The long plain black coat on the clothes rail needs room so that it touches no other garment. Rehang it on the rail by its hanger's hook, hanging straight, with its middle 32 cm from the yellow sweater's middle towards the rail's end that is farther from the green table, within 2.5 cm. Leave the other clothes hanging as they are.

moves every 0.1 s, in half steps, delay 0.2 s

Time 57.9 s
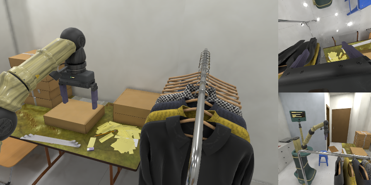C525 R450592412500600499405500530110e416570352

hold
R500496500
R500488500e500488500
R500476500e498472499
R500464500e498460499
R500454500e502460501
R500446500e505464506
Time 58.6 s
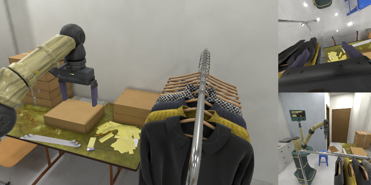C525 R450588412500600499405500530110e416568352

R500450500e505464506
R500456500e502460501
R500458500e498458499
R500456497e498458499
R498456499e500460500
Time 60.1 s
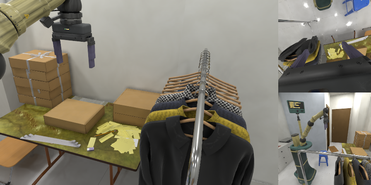C525 R450552412500600499405500530110e417535353

R500480500e494462491
R498492499
hold
hold
hold
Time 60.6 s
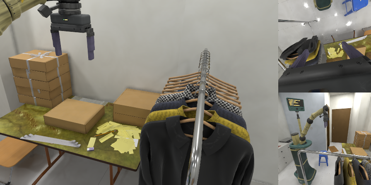C525 R450547412500600499405500530110e416525351

hold
R503500500501498498500
R506502502501496498496
R510506500501494496500
R516510502500490493495
R522514501503484490500
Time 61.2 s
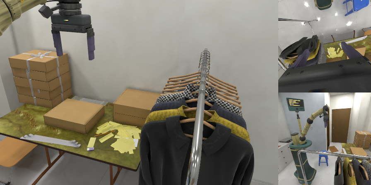C525 R451548412501600500404501528106e416525351

R528518503504482488493
R534520504503478482500
R538524505501474481492
R543526506501472478500
R545528505501472478492
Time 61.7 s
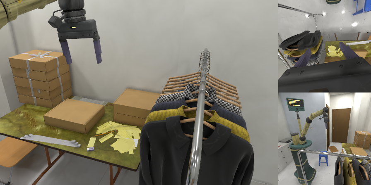C525 R460553413514599503401514509086e414522347

R545526505499470477500
R548526505497470476492
R547528507496472475500
R547526507496472475492
R547524507495472477500
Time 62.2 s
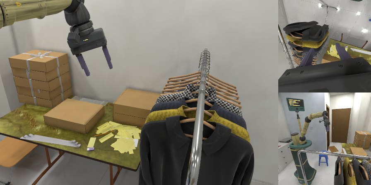C525 R472561414533594508408534482070e413520344

R548526505492472477492
R548526505490474476500
R548526505489474475492
R546524504489474475500
R546524504489476475494
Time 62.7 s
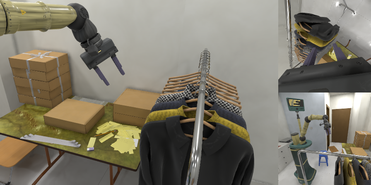C525 R484568416549587511423549459046e413519343

R548524505486476475500
R547524507484476474500
R549522508483478476500
R548522505483478476500
R549522503483480476500
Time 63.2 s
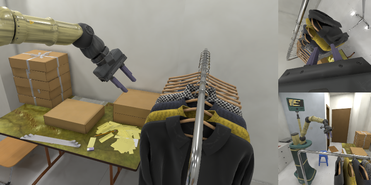C525 R498575418566574513450556434040e415521346

R548522505480480476500
R550522506479482475500
R550520506479482475500
R550518506479484475500
R549518503476484475500
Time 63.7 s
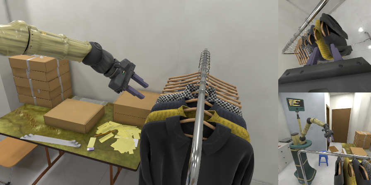C525 R511581419578561514474552418040e417525351

R551518505476486475500
R551518505476486475500
R551516505475488477500
R549514503475490477500
R546512504476490478500
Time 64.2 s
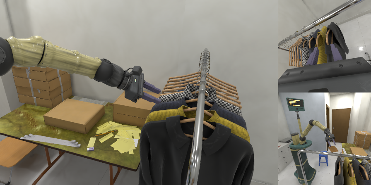C525 R525586420588546513496534406040e419532360

R543512506478492479500
R539508504478494482500
R535508503482496484500
R530506499485496487500
R523504502487496488500
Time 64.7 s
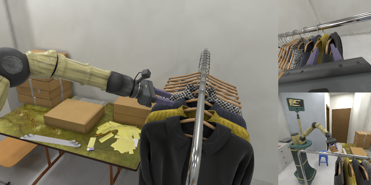C525 R536589421594532512508512401040e422542369

R519502501490498490500
R516502502492500494500
R513500499493500495500
hold
R502498501
